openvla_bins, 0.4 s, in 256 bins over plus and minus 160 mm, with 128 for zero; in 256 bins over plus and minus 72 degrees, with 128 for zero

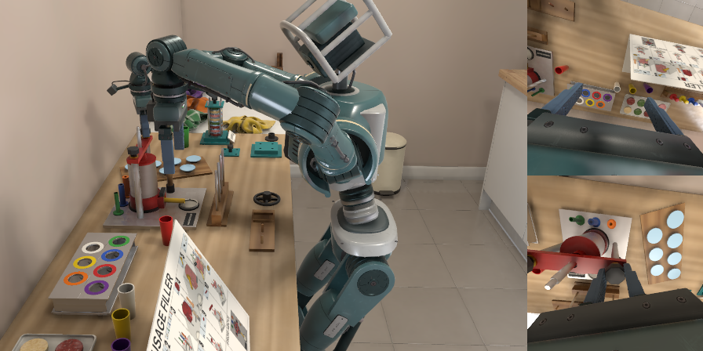R -365 -138 1645, -1 90 44, -31 -42 86, 31. L -182 -41 1091, -1 90 43, -2 43 -90, 110. Base. Camera 826, 1 -90 -43

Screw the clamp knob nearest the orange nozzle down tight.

128 128 128 127 200 163 2 128 128 128 128 128 128 255 128 128 128
